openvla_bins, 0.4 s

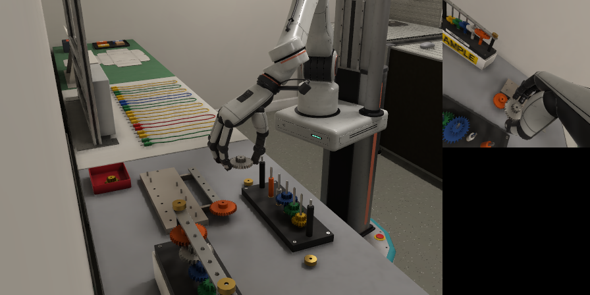R 52 32 1193, 0 92 39, -93 14 -33, 57, tips 21 28 176, 30 107 178, 5 105 177, -18 101 173, -39 104 155. Base. Camera 1452, -3 -92 -40

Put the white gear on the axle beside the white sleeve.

189 125 110 128 128 128 78 128 128 128 128 128 128 128 128 128 128 128 128 128 128 128 128 128 128
